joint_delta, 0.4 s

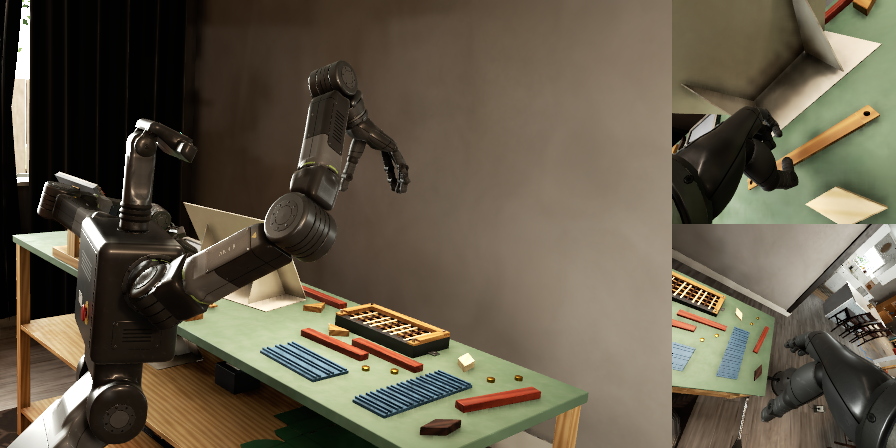R joints 136 44 -69 79 -90 115 -144, 421 -272 1362, 0 0 -100, 100 0 0, 96, tips 15 -12 123, 21 106 124, 4 106 125, -13 107 122, -28 104 102. L joints 73 115 -82 100 88 -41 11, 295 656 926, -1 2 -100, -92 -38 0, 21, tips 17 -21 106, 17 -72 107, 7 -44 74, -10 -40 66, -22 -39 59. Torso joints 263. Base. Camera -291 -1600 1572, 43 88 -19, 90 -42 7

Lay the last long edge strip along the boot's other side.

R501500500498500501499500t500500500 L514484441472518549473500m500501499r500500500l500500500 B500500500
